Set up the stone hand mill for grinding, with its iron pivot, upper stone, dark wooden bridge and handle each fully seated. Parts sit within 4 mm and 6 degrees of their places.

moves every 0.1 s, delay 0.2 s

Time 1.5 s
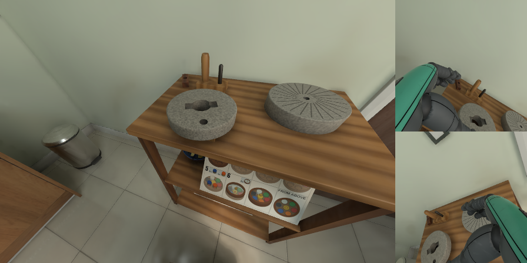C546 R585482276415536537547523585096t515488623i521606624m504606625r487607622l472604602e628539209 L441486288585542532531509405096t515512623i521394624m504394625r487393622l472396602e378549244

hold
R500497499 L500497499
R500489497501500500500e499491499 L500489497501500500500e500491497
R499480496e499483498 L499480496e501483495
R499473495e498475496 L499473495e501476493
R500471497e499471494 L499471497e500472491
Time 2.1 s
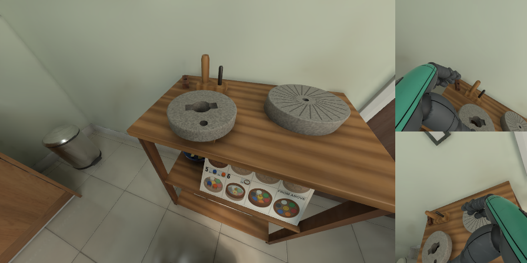C545 R585481277414536538547523585096t515488623i521606624m504606625r487607622l472604602e628540209 L441486288585541532531509405096t515512623i521394624m504394625r487393622l472396602e378550244

R501472499e499471493 L500472499e500472491
R500475501e498473494 L500475501500500500500e501475492
R500479501e498478495 L501479501e503480494
R500478501e498476495 L500478501e502478493
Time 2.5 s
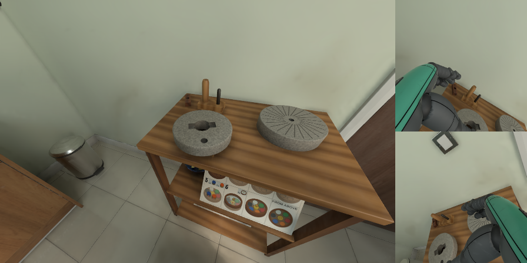C541 R586484282415536538547523585096t515488623i521606624m504606625r487607622l472604602e628542214 L441489294585541532531510405096t515512623i521394624m504394625r487393622l472396602e379553249

R500479501e498477495 L500478501e502478493
R500478502e498476495 L500478502e501477493
R501481503e498478497 L500481502e502480494
R501487503499500500500e497485499 L500486503499499500500e504485495
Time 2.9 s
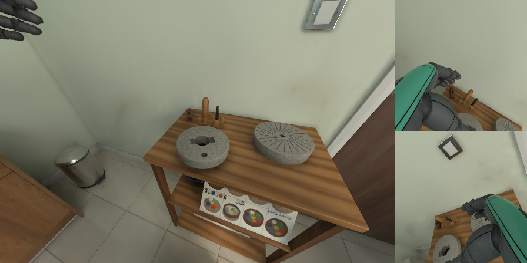C538 R587489289415536538547523585096t515488623i521606624m504606625r487607622l472604602e628546218 L442493301586541531530510405096t515512623i521394624m504394625r487393622l472396602e380557252

R500495503e497493502 L501494503e504493496
R500499502 L501499502
R500502502 L500502501
hold
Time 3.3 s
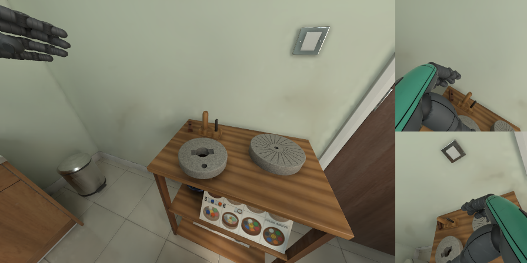C535 R587494295415536538547523585096t515488623i521606624m504606625r487607622l472604602e628549222 L443499307585541531531509405096t515512623i521394624m504394625r487393622l472396602e382561255

hold
hold
B502501493
B506503479
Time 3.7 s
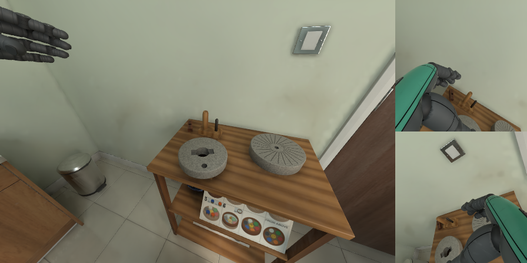C535 R587494295415536538547523585096t515488623i521606624m504606625r487607622l472604602e627549221 L443498307585541532531509405096t515512623i521394624m504394625r487393622l472396602e382561254

B512505462
B517506447
B521507436
B523508429
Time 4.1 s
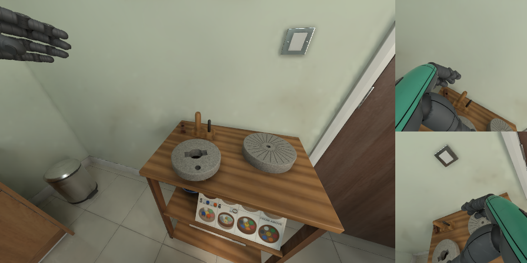C535 R587494295415536538547523585096t515488623i521606624m504606625r487607622l472604602e627549224 L443498307585541532531509405096t515512623i521394624m504394625r487393622l472396602e382561252

B523508428
B521507433
B518506442
B514505455
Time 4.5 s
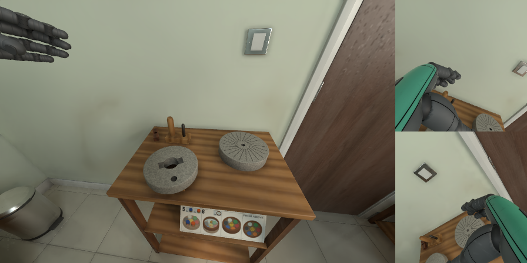C535 R587494295415536538547523585096t515488623i521606624m504606625r487607622l472604602e627549223 L443498307585541532531509405096t515512623i521394624m504394625r487393622l472396602e381561250

B509504472
hold
hold
hold
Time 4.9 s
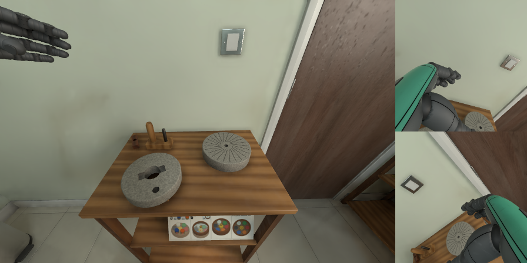C535 R587494295415536538547524585096t515488623i521606624m504606625r487607622l472604602e627549221 L443498307585542531531509405096t515512623i521394624m504394625r487393622l472396602e382561253

hold
hold
hold
hold
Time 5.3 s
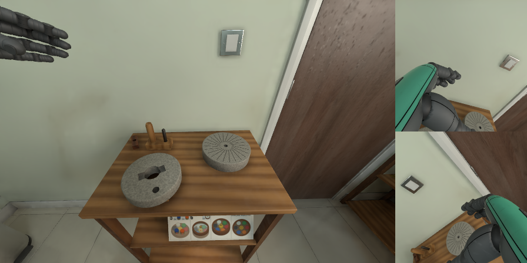C535 R587494295415536538547523585096t515488623i521606624m504606625r487607622l472604602e627549222 L443498307585541532531509405096t515512623i521394624m504394625r487393622l472396602e382561255

R500499499
hold
hold
hold
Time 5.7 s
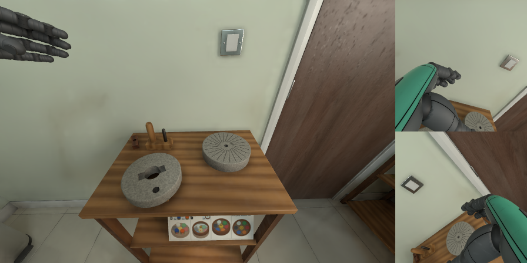C535 R587494294415536538547523585096t515488623i521606624m504606625r487607622l472604602e627549222 L443498307585541532531509405096t515512623i521394624m504394625r487393622l472396602e382561255

hold
Li501500500m501500500r500516501l500505502
Li502500500r500543492l502529507
Li502500500m502500500r502561465l506557491
Lr503545448l507557463
Ll504530455
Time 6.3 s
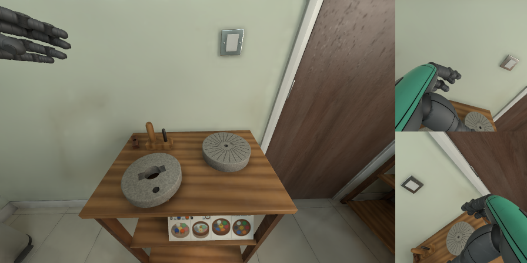C535 R587494294415536538547523585096t515488623i521606624m504606625r487607622l472604602e627549222 L443498307585541532531509405096t515512623i522395624m505394625r487415621l472407607e382561255

Ll500506469
Ll500498489
L500500500t500499500i500505501m500502500r500500496l501499496
L502507507500501504500t500493501i500510501m500507500
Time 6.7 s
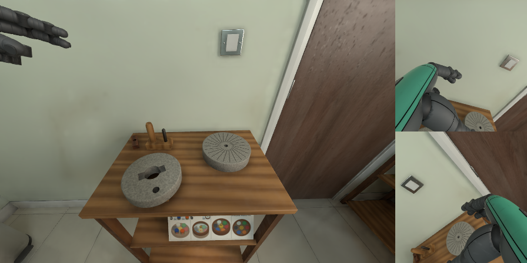C535 R587494294415536538547523585096t515488623i521606624m504606625r487607622l472604602e627549222 L443498307585541532531509405096t515512623i523394624m506394625r490460570l478462564e382561255

L504516516500503510500t500488501i500514501m500512500
L506523524500504515500t500485501i501512500m500512500
L507527528499505517500t500487500i501511500m500512500
L509530529499505519500t500488500i500509500m500512500
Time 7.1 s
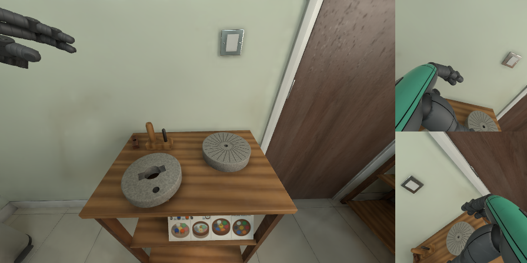C535 R587494294415536538547523585096t515488623i521606624m504606625r487607622l472604602e627549222 L444501310583547530528510405086t515505624i523406626m506401625r490460567l479461560e382561254

L509531530500505519500t500493500i500504500m500505500
L509530529500505519500t500496500i500503500m500505500
L509530530500505519500t500494500i500503500l500500499
L509531530500505519500t500501500i500501500m500501500l500501500e495472501
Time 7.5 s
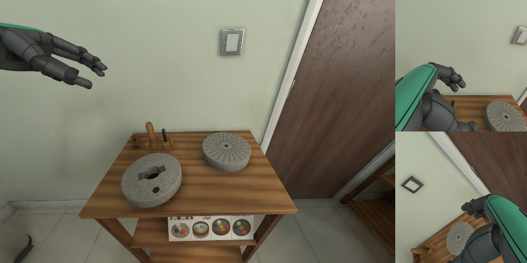C535 R587494294415536538547523585096t515488623i521606624m504606625r487607622l472604602e627549221 L446514321570567523518515403058t515490624i524417626m506415625r490460566l479461560e379556252

L508531530500505519500t500501500m500501500e504488516
L509531530501505519500t500501500
L510531531501505519500
L511532530500505519500l500499500
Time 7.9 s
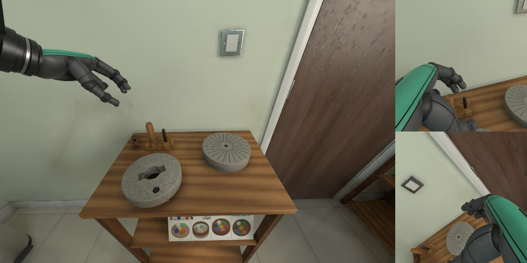C535 R587494295415536538547523585096t515488623i521606624m504606625r487607622l472604602e627549222 L449528333551584517506517402055t515488624i524419626m506417625r490460566l479461560e378546254

L511531529500505519500
L511532529500505519500
L510532529500505519500
L510532530501505519500
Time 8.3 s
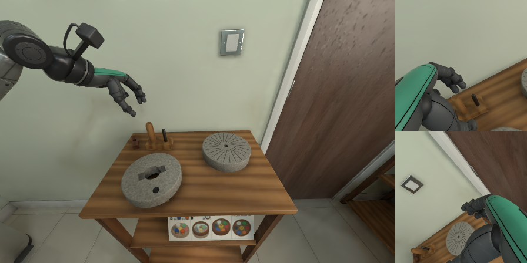C535 R587494295415536538547523585096t515488623i521606624m504606625r487607622l472604602e627549221 L452541345529595513493516401054t515488624i524419626m506418625r490460566l479461560e386551267

L510532530501505520500
L511532530501505520500
L511533529500505519500
L510533529500505519500
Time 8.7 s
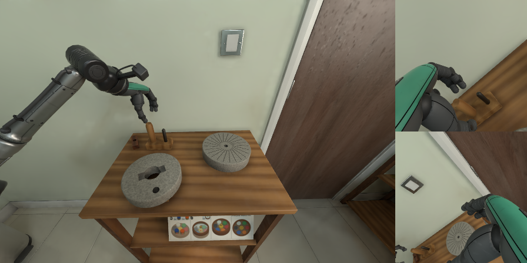C535 R587494295415536538547523585096t515488623i521606624m504606625r487607622l472604602e627549222 L454555357503599511482512402054t515488624i524419626m506418625r490460566l479461560e395553277

L510533529501505519500
L510530527501505517500
L509526523501505515500
L505517515501503510500
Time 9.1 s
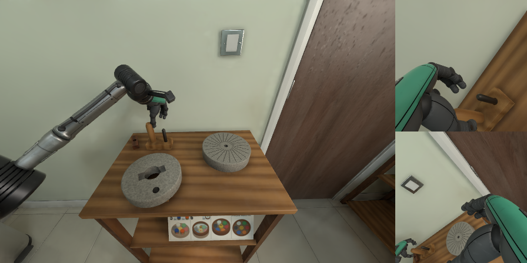C535 R587494295415536538547523585096t515488623i521606624m504606625r487607622l472604602e627549222 L457569369477597511473504404054t515488624i524419626m506418625r490460566l479461560e405555285

hold
hold
L500499499
Lt500498500i500502500m500502500
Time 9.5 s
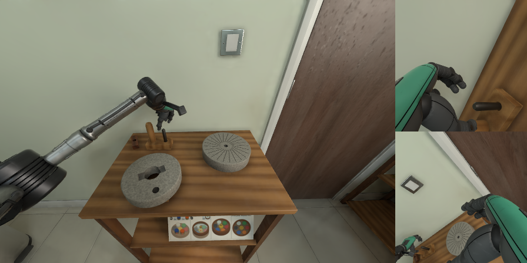C535 R587494295415536538547523585096t515488623i521606624m504606625r487607622l472604602e627549221 L459576376463592512468500405054t515488624i524419626m506418625r490460566l479461560e411555289

L498502500t500495500i500505500m500505500
L496504500i500505500m500505500
L495508500t500496500i500505500m500505500
L496513500t500496500i500506500m500505500
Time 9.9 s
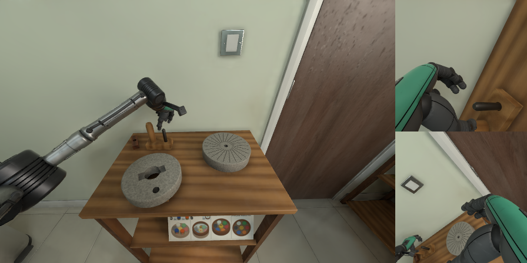C535 R587494295415536538547523585096t515488623i521606624m504606625r487607622l472604602e627549222 L458576376463592513468500405050t515486624i524421626m506420625r490460566l479461560e411556289

L498516499t500496500i500506500m500505500
L500516499t500496500i500506500m500505500
L501513500t500496500i500506500m500505500
L500512500t500496500i500506500m500505500
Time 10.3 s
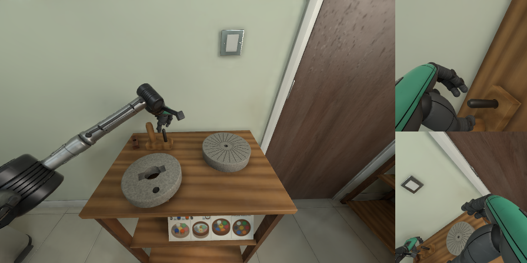C535 R587494295415536538547523585096t515488623i521606624m504606625r487607622l472604602e627549222 L457581376463592513468500405038t515480624i524429626m506427625r490460566l479461560e410558287

L500509500t500495500i500506500m500505500e498500499
L500508500t500495500i500506500m500505500
L500505500t500495500i500506500m500505500
Lt500495500i500506500m500505500
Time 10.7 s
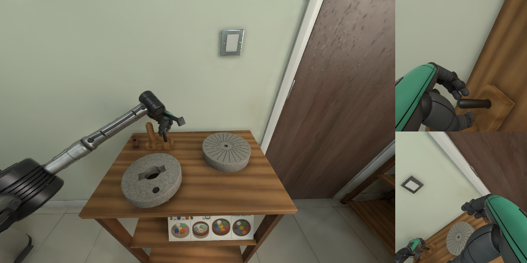C535 R587494295415536538547523585096t515488623i521606624m504606625r487607622l472604602e627549222 L457586375463592513468500405026t515476625i524436626m506434625r490460566l479461560e409559287

Lt499495500i500506500m500505500
Lt499495500i500507500m500505500
Lt500499500i500502499m500505500
Lm500505500
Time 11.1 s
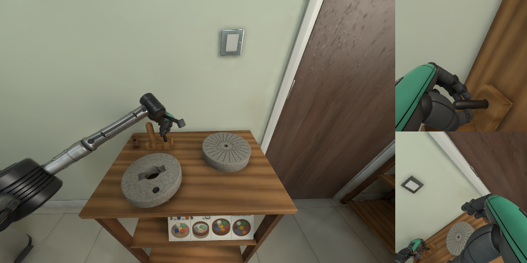C535 R587494295415536538547523585096t515488623i521606624m504606625r487607622l472604602e627549222 L457588376463592513468500405013t515470625i524443626m506440626r490460566l479461560e409559286

Li499500499m500506500
Lt501491498i499505499m500502499
Lt501485496i498508498m500503497r500500497l500500497
Lt501483495i498508497m500504496l501500497
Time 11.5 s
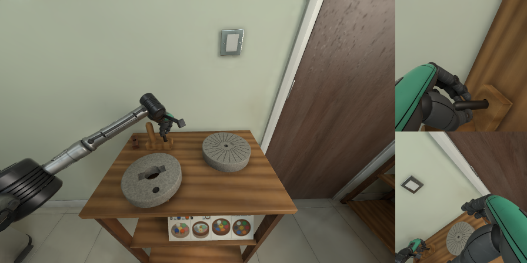C535 R587494295415536538547523585096t515488623i521606624m504606625r487607622l472604602e627549222 L457588376463592513468500405011t515471625i524445625m506445626r490460566l479461560e409559286

Li498508497r500500497
Li498509497m500506497r500500497l501499498
L499498500r500500497l500500498
Lm499507497r500500497l500500498
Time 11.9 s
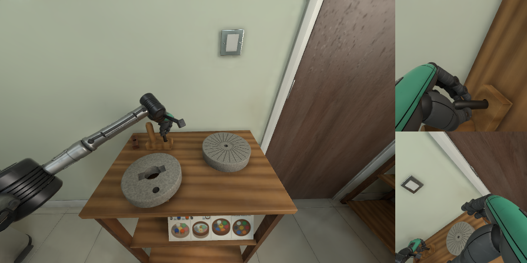C535 R587494295415536538547523585096t515488623i521606624m504606625r487607622l472604602e627549221 L457588375463592513468500405008t514468624i524445626m506444625r490460563l479461557e409559286

L500496500r500500497l500500498
L500490499t502484495l500499498
L501482499i498509496r500499498l500499498
L505471498500501500500t502483495i497510496m500507496l500499498
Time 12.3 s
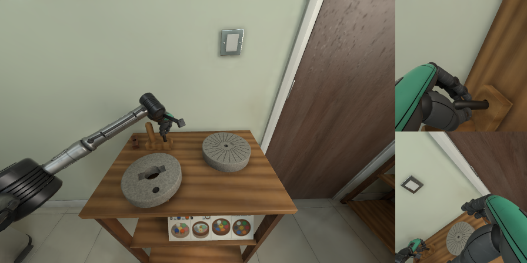C535 R587494295415536538547523585096t515488623i521606624m504606625r487607622l472604602e627549221 L457587376463592513468500405008t514468625i524446626m506444625r490460560l479460554e409559286

L513463497499503500500t503482494i497510496m500508496r500499498
L529468494500506500500t503481494r499499499l500499499
L544481490500509500500i497511496r499499499
L554491488500511500500r499499499
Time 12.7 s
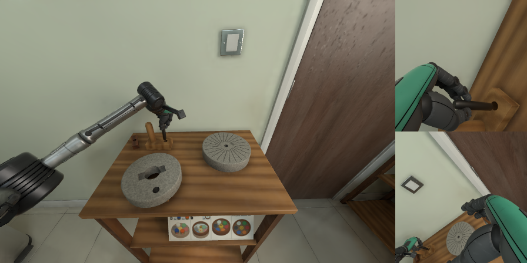C535 R587494294415536538547523585096t515488623i521606624m504606625r487607622l472604602e628549221 L459577375464592513467500406007t514468624i524446626m506445625r491459557l478459552e411556288

L555492488500511500500e526496512
L555493487500512500500e527495511
L554493487500512500500r500498499e528495510
L555493487500512500500
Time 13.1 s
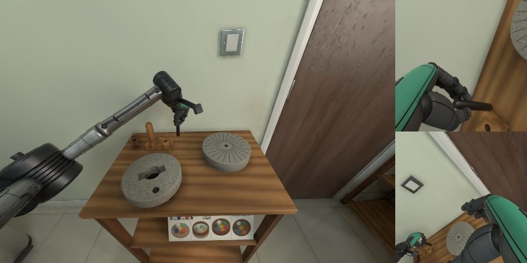C535 R587494295415536538547523585096t515488623i521606624m504606625r487607622l472604602e627549221 L479571371466592518454500411007t514468624i524446626m506445625r490458556l478458551e420554293

L555493488500511500500
L555493488500511500500
L554494488500512499500
L554494488500512499500
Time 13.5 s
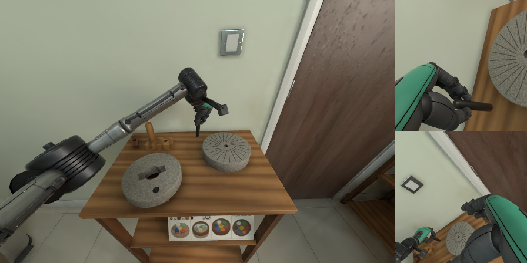C535 R587494295415536538547523585096t515488623i521606624m504606625r487607622l472604602e627549222 L502569367469592523440500420007t514468624i524446626m506445625r490457556l478458551e433552297

L552496488501511499500
L538506491501508500500
L520516495e509504499
L506516498
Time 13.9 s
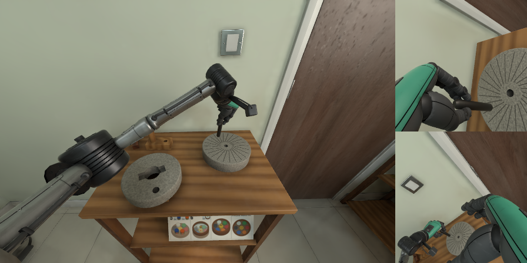C535 R587494295415536538547523585096t515488623i521606624m504606625r487607622l472604602e627549221 L524567363473592528428500431007t514468624i524446626m506445625r490457556l478458551e447550299

L501507499500501499500
hold
L499499500t504482494
hold
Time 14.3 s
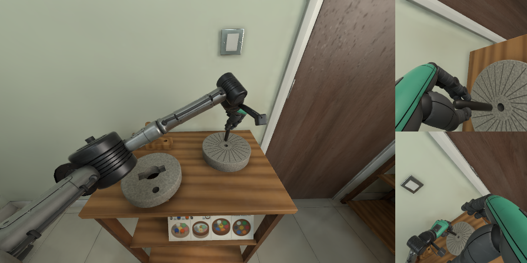C535 R587494294415536538547523585096t515488623i521606624m504606625r487607622l472604602e628549221 L529572361474592529425500434007t514468624i524446626m506445625r490457556l478458551e450551298

L497501499496500496500
L494503498491500491500
L494506498490500491500
L496509498493500494500
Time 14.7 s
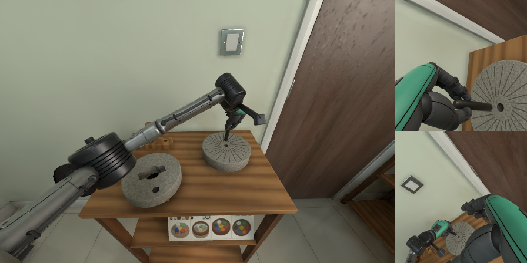C535 R587494294415536538547523585096t515488623i521606624m504606625r487607622l472604602e627549221 L529572361476593527425500434007t514468625i524446626m506445625r490457556l478458551e449552299

L498513499
L500515500
L501516500
L500517499
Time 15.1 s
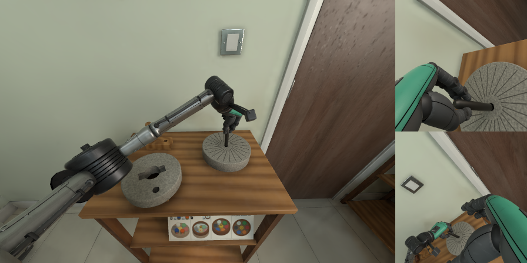C535 R587494294415536538547523585096t515488623i521606624m504606625r487607622l472604602e627549221 L528576360485597518425501434007t514468625i524446626m506445625r490457556l478458551e446556298

L499512499i497512495m499507497
hold
L500499500
hold
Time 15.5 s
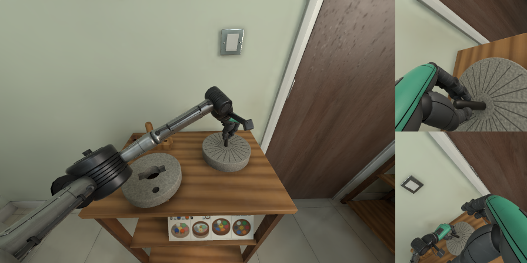C535 R587494294415536538547523585096t515488623i521606624m504606625r487607622l472604602e627549221 L528583360485597518425500434007t515468625i524446626m506445625r490457556l478458551e445559297

hold
hold
Ri501500500m501500500r500484501l500495502
Ri502500500r500456492l502471507
Ri502500500m502500500r502439465l506443491
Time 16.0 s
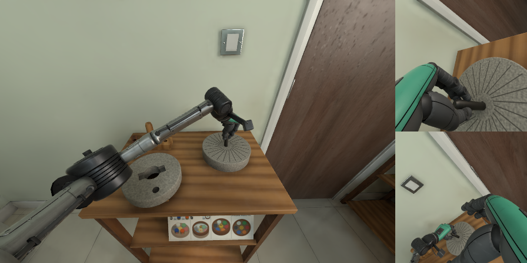C535 R587494294415536538547523585096t515488623i521606624m504606625r487607622l472604602e627549221 L528583360485597518425501434007t515468625i523446626m505445625r490457556l478458551e445559297

Rr503455448l507443463
Rl504470455
Rl500494469
Rl500502489
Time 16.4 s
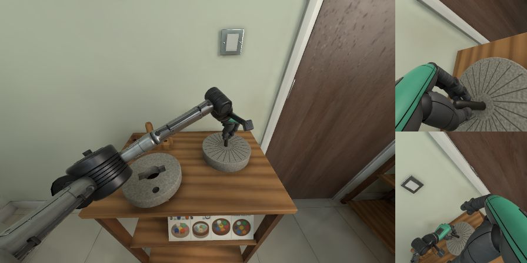C535 R587494294415536538547523585096t515488623i523605624m506606625r489542587l478544591e627549221 L528583360485597518425501434007t515468625i523446626m505445625r490457556l478458551e445559297

R499500500t500501500i500495501m500498500r500501496l501501496 Lt502485496i498511496m500505498
R492506503503496498500t500505501i500494501m500495500 Lt501494498i499505498m500502499
R483514506507491496500m500495500 L500498499t500501500i500499500m500499500
R475519510510487495500t500504501i501499500m501500500
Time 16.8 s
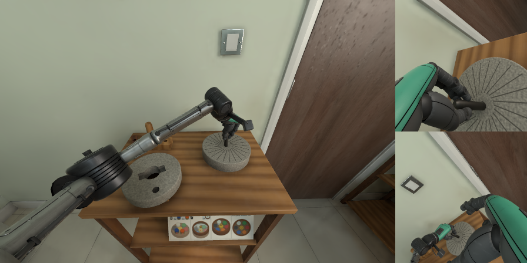C535 R587494294415536538547523585096t515488623i523604625m506606625r490540569l479539561e627549221 L528583360485597518425501434007t514468625i523446626m505445625r490457556l478458551e445559297

R472521511511486495500t500507502i500497501m500498501r500500499l500500499 L500498500t500501500i499498500m500498500
R471522511511485495500t500502500i500499500m500497500l500499500 L500489500t500502500i499498500m500498500
R471523511511485495500 L499477500t500504500i500495500m500495500r500500501
R471522511511485494500t500498499i500501499 L492467496500500499500t501508500i500487499m500490500r500501502l500500503
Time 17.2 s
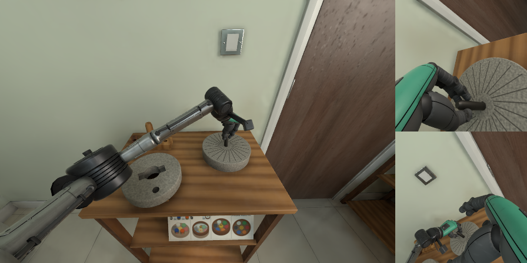C535 R578501297412537528534510593091t515494625i524599626m507602626r490540566l479539560e625558226 L528583360485597518425501434012t514470625i523444626m505443626r490457556l478458551e445559297

R471522511512486494500i500501500 L483465491500501498500t501512500i500484499m500485500r500502506l501502505
R471522511512486494500l500501500 L469476484500503496500t500515500i500482500m501483500r500501504l501503504
R470522511511485495500 L456493479500504495500t500516500i501483500m501483500r500501506l501502504e450511491
R470522511511485494500 L449506475500504495500t500517500i501484500m500483500r500501505l500501503
